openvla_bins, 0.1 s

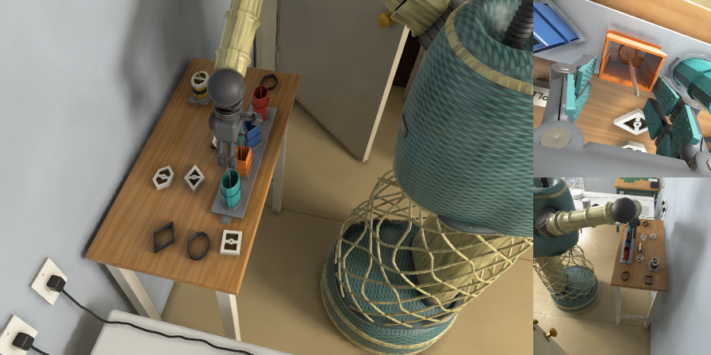R -98 -70 1162, -1 60 80, -22 78 -59, 68. Base. Camera 1811, 1 -60 -80

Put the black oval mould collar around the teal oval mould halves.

128 124 123 128 128 128 155 128 128 128
